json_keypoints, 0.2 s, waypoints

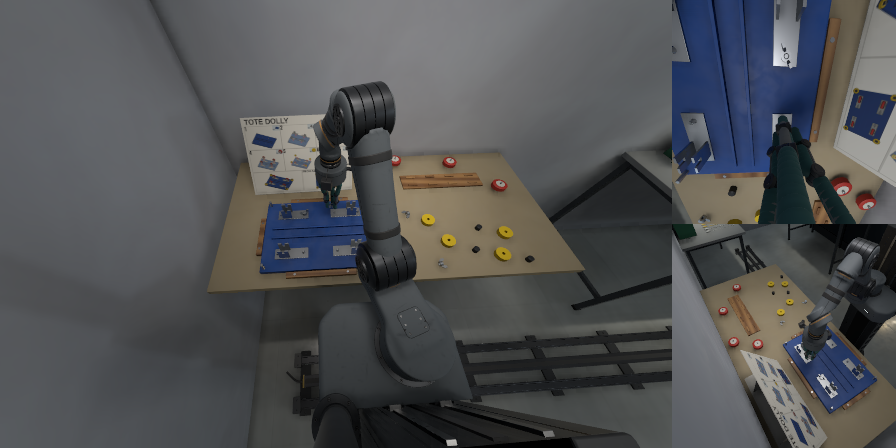R 551 145 79, 0 0 -100, 71 71 0, 17. Base. Camera 11 164 734, 56 -4 -83, -6 -100 0
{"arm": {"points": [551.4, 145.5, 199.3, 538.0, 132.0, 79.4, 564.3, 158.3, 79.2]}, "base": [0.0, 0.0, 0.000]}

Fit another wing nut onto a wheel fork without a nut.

{"arm": {"points": [552.7, 135.7, 182.4, 544.6, 127.6, 62.5, 559.9, 142.6, 62.4]}, "base": [0.1, -0.5, 0.000]}
